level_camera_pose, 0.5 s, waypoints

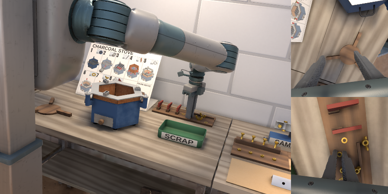R 280 567 1323, 0 100 0, 67 0 75, 14. L -340 402 1324, 0 100 0, 14 0 -99, 82. Base. Camera 589, 4 35 94, 99 -11 0
R570642581500600500567500575014 L415601581500600500514500401082 B500500500

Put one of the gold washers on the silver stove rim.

R559626574500600500567500575000 L415601581500600500513500401082
